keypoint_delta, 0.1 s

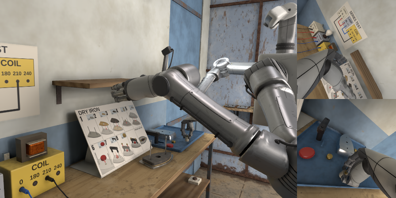R 250 407 1338, 0 100 0, -61 0 79, 16, tips 16 33 134, 26 65 135, 7 66 136, -11 44 67. L -58 57 774, -22 8 97, 92 -31 23, 104, tips 9 10 133, 25 -112 135, 6 -113 135, -11 -113 131. Base. Camera 448, 0 13 99, 100 -3 0

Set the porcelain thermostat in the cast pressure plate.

R496467495491500512509499488t501512497i499494498m499493497r500501497 L500500500501500499500500499 B500500500
